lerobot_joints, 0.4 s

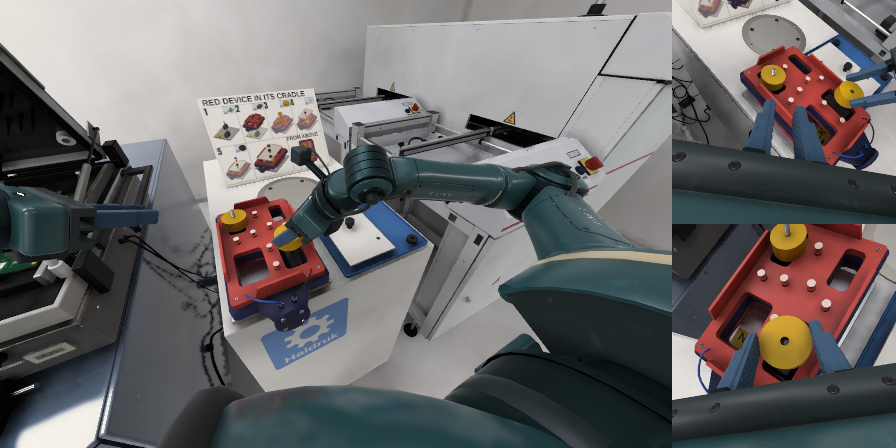R joints 76 57 -70 133 -116 64 36, 438 -102 137, 52 47 -71, 67 -74 0, 53. L joints 97 62 -82 125 -96 45 20, 468 101 227, 53 -65 -55, -77 -64 1, 20. Torso joints 384. Base. Head -27 40. Camera 105 -38 431, 68 -34 -65, -45 -89 0
{"right_j1.pos": 75.5, "right_j2.pos": 56.7, "right_j3.pos": -70.2, "right_j4.pos": 132.6, "right_j5.pos": -115.7, "right_j6.pos": 63.5, "right_j7.pos": 36.2, "right_grip.pos": 48, "left_j1.pos": 96.7, "left_j2.pos": 62.0, "left_j3.pos": -82.3, "left_j4.pos": 125.2, "left_j5.pos": -95.8, "left_j6.pos": 44.5, "left_j7.pos": 20.0, "left_grip.pos": 18, "t1.pos": 383.5, "forward.pos": 0.0, "left.pos": 0.0, "turn_left.pos": 0.0, "pan.pos": -26.8, "tilt.pos": 40.4}

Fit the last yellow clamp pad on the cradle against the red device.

{"right_j1.pos": 74.6, "right_j2.pos": 56.8, "right_j3.pos": -70.7, "right_j4.pos": 132.7, "right_j5.pos": -116.9, "right_j6.pos": 62.9, "right_j7.pos": 36.3, "right_grip.pos": 40, "left_j1.pos": 96.7, "left_j2.pos": 62.0, "left_j3.pos": -82.3, "left_j4.pos": 125.2, "left_j5.pos": -95.8, "left_j6.pos": 44.5, "left_j7.pos": 20.0, "left_grip.pos": 18, "t1.pos": 383.5, "forward.pos": 0.0, "left.pos": 0.0, "turn_left.pos": 0.0, "pan.pos": -26.7, "tilt.pos": 40.3}
